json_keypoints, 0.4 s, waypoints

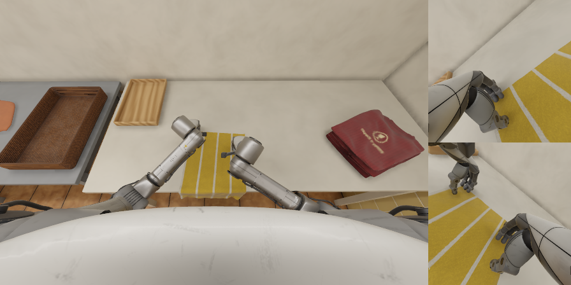R 442 -105 62, -10 0 -99, 99 0 -10, 45, tips 13 20 134, 25 81 136, 6 82 135, -11 82 131. L 573 101 18, -7 1 -100, -99 10 7, 40, tips 14 -23 134, 25 -78 136, 6 -78 135, -11 -79 131. Base. Head 0 60. Camera 119 0 740, 49 0 -87, 0 -100 0
{"right": {"points": [453.7, -104.6, 181.7, 408.9, -105.0, 65.6, 474.1, -105.1, 59.0], "thumb": [13.5, 19.8, 134.3], "index": [25.0, 81.3, 135.7], "middle": [6.4, 81.7, 134.8], "ring": [-11.4, 81.8, 131.1]}, "left": {"points": [581.4, 99.4, 138.1, 543.0, 103.6, 20.7, 602.1, 97.4, 16.3], "thumb": [14.0, -22.6, 133.7], "index": [24.8, -78.2, 135.6], "middle": [6.4, -78.5, 134.8], "ring": [-11.2, -78.7, 131.5]}, "base": [0.0, 0.0, 0.000], "head": [0.001, 1.052]}

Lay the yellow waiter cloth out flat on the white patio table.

{"right": {"points": [519.8, -114.4, 171.8, 477.8, -113.9, 54.7, 543.0, -115.4, 49.6], "thumb": [13.8, 18.9, 134.0], "index": [25.0, 81.2, 135.7], "middle": [6.3, 81.8, 134.8]}, "left": {"points": [580.9, 99.7, 134.9, 540.5, 104.3, 17.8, 601.8, 98.0, 12.7], "thumb": [14.0, -21.6, 133.7], "index": [24.8, -82.6, 136.2], "middle": [6.3, -79.0, 135.4], "ring": [-11.2, -78.9, 131.0]}, "base": [0.1, 0.0, 0.000], "head": [0.000, 1.052]}
